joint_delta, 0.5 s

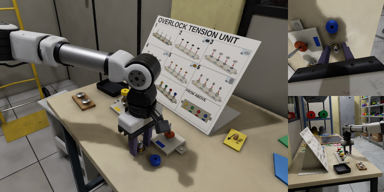R joints -49 81 96 106 100 87 -155, 716 -43 12, -1 0 -100, -99 -11 1, 40. Torso joints 604. Camera 478 -342 417, 54 65 -54, 78 -62 3

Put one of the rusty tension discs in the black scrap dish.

R504535454506453534482500
